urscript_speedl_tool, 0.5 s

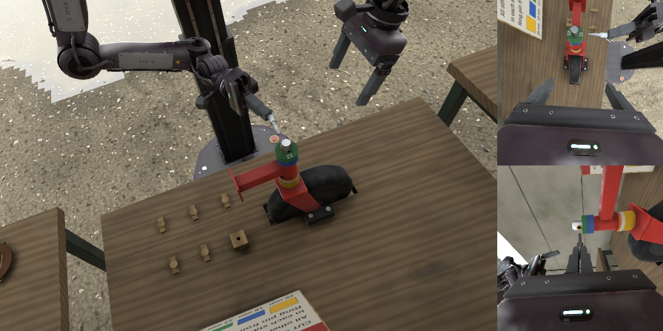R -41 595 510, 64 0 -77, 0 100 0, 3. L 129 484 479, -32 94 -11, -33 0 95, 100. Base. Camera 1614, -11 84 53, 99 13 0

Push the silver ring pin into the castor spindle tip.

speedl(in_tool([0.011, 0.000, 0.028, 0.01, -0.02, 0.01]), a=5) # right
rq_move(255) # right
speedl(in_tool([0.000, 0.000, 0.000, 0.00, 0.00, 0.00]), a=5) # left
rq_move(24) # left
set_base([0.000, 0.000, 0.000])
